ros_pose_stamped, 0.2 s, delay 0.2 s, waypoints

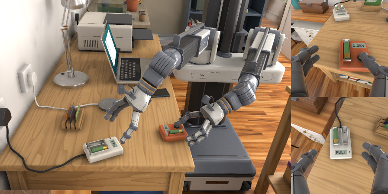R 704 -579 833, 21 -55 -81, -91 -40 4, 101, tips 0 -60 146, 12 58 147, -12 58 147. L 652 -347 782, 22 -83 -51, -97 -22 -7, 92, tips 0 55 145, 12 -54 147, -12 -54 147. Camera 1393 -545 1343, -86 6 -50, 4 100 5
right_pose: {position: {x: 0.7041, y: -0.5788, z: 0.8325}, orientation: {x: 0.800, y: -0.513, z: 0.250, w: 0.186}}
right_gripper: {position: 0.1008}
right_thumb: {thumb_x: 0.0000, thumb_y: -0.0597, thumb_z: 0.1456}
right_index: {index_x: 0.0115, index_y: 0.0583, index_z: 0.1466}
right_middle: {middle_x: -0.0115, middle_y: 0.0582, middle_z: 0.1466}
left_pose: {position: {x: 0.6525, y: -0.3467, z: 0.7818}, orientation: {x: 0.666, y: -0.557, z: 0.406, w: 0.286}}
left_gripper: {position: 0.0918}
left_thumb: {thumb_x: 0.0000, thumb_y: 0.0548, thumb_z: 0.1454}
left_index: {index_x: 0.0115, index_y: -0.0540, index_z: 0.1468}
left_middle: {middle_x: -0.0115, middle_y: -0.0541, middle_z: 0.1471}

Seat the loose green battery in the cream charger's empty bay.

right_pose: {position: {x: 0.7082, y: -0.5943, z: 0.8243}, orientation: {x: 0.797, y: -0.506, z: 0.264, w: 0.195}}
right_gripper: {position: 0.0999}
right_thumb: {thumb_x: 0.0000, thumb_y: -0.0589, thumb_z: 0.1454}
right_index: {index_x: 0.0115, index_y: 0.0587, index_z: 0.1465}
right_middle: {middle_x: -0.0115, middle_y: 0.0586, middle_z: 0.1465}
left_pose: {position: {x: 0.6385, y: -0.3339, z: 0.7849}, orientation: {x: 0.664, y: -0.563, z: 0.402, w: 0.283}}
left_gripper: {position: 0.0929}
left_thumb: {thumb_x: 0.0000, thumb_y: 0.0559, thumb_z: 0.1454}
left_index: {index_x: 0.0115, index_y: -0.0544, index_z: 0.1468}
left_middle: {middle_x: -0.0115, middle_y: -0.0537, middle_z: 0.1472}
